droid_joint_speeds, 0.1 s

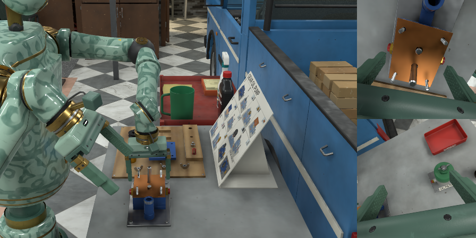R joints -5 61 53 141 120 -127 -98, 352 -431 345, 68 -2 -73, -15 -98 -12, 110. L joints 92 6 -110 96 -121 83 -20, 393 -23 79, 3 -1 -100, -100 -3 -3, 103. Torso joints 381. Base. Camera 438 -1152 763, 3 91 -40, 100 -3 1

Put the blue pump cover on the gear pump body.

[0.00, 0.01, -0.01, 0.00, 0.00, 0.00, 0.01, 0.00, 0.34, 0.57, 0.23, 0.89, -0.39, 0.08, 1.06, 0.14, 0.000, 0.000, 0.000, 0.00]
